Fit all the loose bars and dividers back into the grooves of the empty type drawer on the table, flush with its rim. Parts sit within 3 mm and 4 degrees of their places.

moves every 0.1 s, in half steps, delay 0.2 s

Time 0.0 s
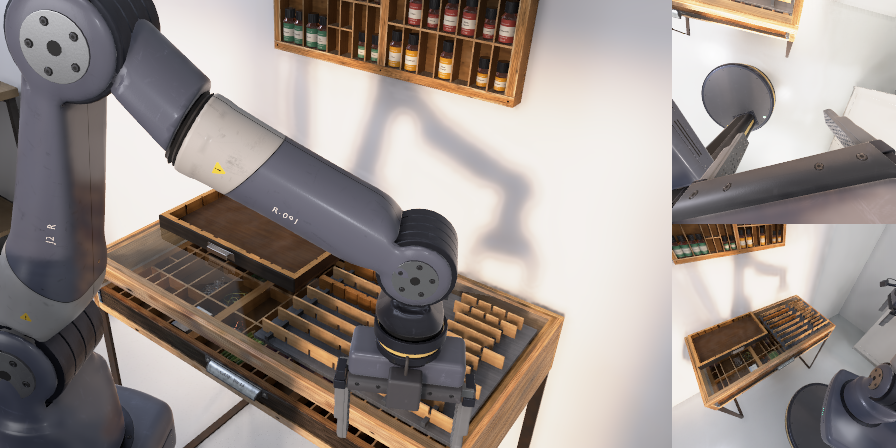C531 R521640369501600500599499485110e450537382

hold
B503501496
B509504485
B518508470
B527511455
B534513444
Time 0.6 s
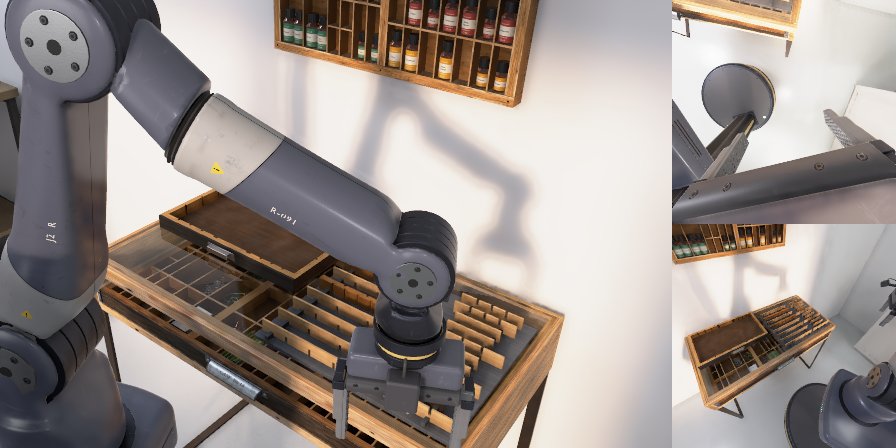C531 R520640368500600500598500482110e450537383

B539514436
B542515431
R500500503 B543516430
B542516430
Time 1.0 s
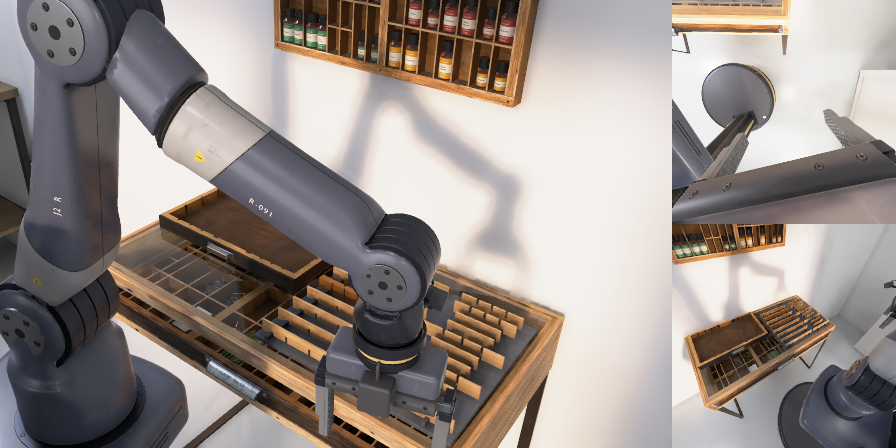C531 R515640367501600500593499464110e449537392

B538514436
B533512445
B526510457
B517507470
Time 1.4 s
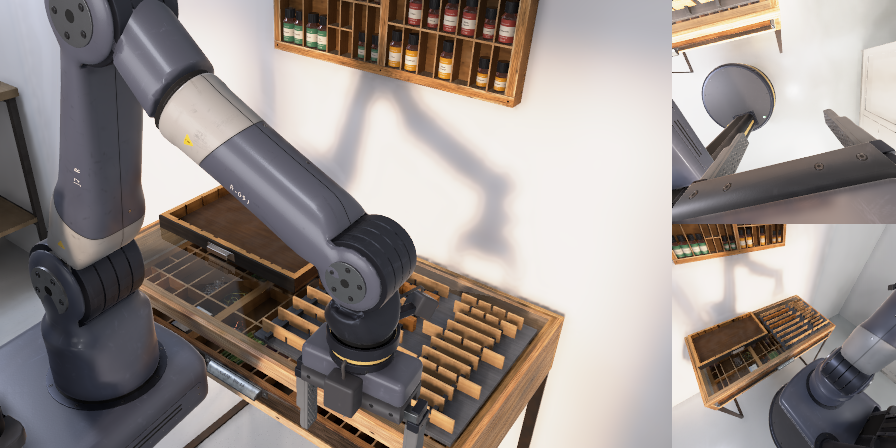C531 R509640366501600500584499446110e449537405

B509504485
hold
hold
hold
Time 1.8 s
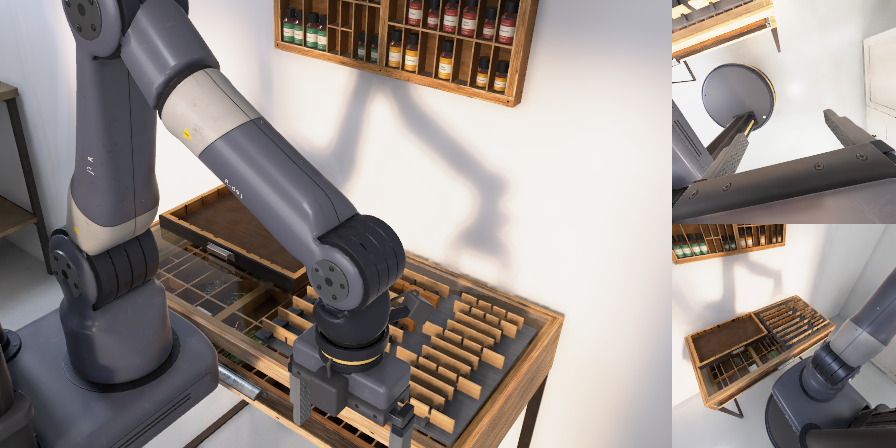C531 R507640366501600500580499440110e450537410

hold
R499500502500500500460
R503500508500502500460
R504500518500506500460
R509502536500512500460
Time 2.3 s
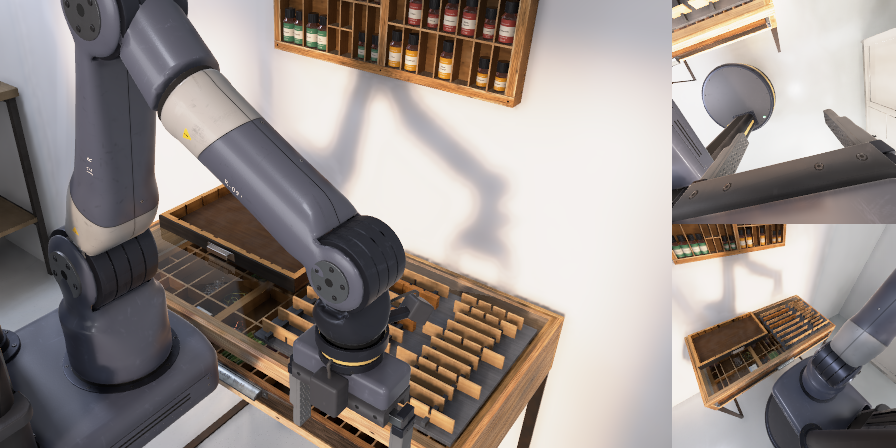C531 R507640366501600500580500440110e450537410

R514506552500516500460
R518512567500522500460
R520516581500528500460
R517518587500530500461
